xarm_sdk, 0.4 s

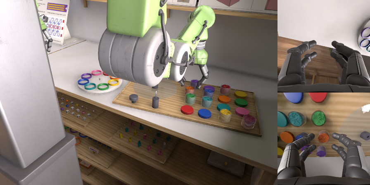R 515 -184 864, 0 0 -100, -17 99 0, 46, tips 18 -31 147, 18 30 147, -18 31 146, -18 -31 146. L 331 492 935, 0 -1 -100, 22 -98 1, 40, tips 18 28 147, 18 -28 147, -18 -28 146, -18 28 147. Base. Camera -256 -385 1277, 74 43 -52, 51 -86 1
right.set_servo_cartesian([515.0, -184.2, 864.3, 180.0, -0.3, -170.3])
right.set_gripper_position(308)
right.move_thumb(18.4, -31.4, 146.9)
right.move_index(18.4, 30.3, 146.7)
right.move_middle(-18.4, 30.9, 146.4)
right.move_ring(-18.4, -31.0, 146.4)
left.set_servo_cartesian([330.6, 491.6, 934.5, 179.5, 0.2, 12.7])
left.set_gripper_position(271)
left.move_thumb(18.2, 28.4, 146.6)
left.move_index(18.4, -27.8, 146.8)
left.move_middle(-18.4, -27.6, 146.1)
left.move_ring(-18.4, 28.2, 147.0)
base.move(0.0, 0.0, 0.0)

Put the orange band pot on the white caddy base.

right.set_servo_cartesian([514.8, -184.5, 860.8, 179.9, -0.1, -170.3])
right.set_gripper_position(311)
right.move_thumb(18.4, -31.9, 147.1)
right.move_index(18.4, 30.7, 146.7)
right.move_middle(-18.4, 31.3, 146.5)
right.move_ring(-18.4, -31.3, 146.5)
left.set_servo_cartesian([327.8, 495.8, 934.8, 180.1, 0.2, 13.5])
left.move_thumb(18.1, 28.5, 146.9)
left.move_index(18.4, -27.4, 146.5)
left.move_middle(-18.4, -27.6, 146.0)
left.move_ring(-18.4, 28.9, 147.2)
base.move(0.1, 0.1, 0.0)
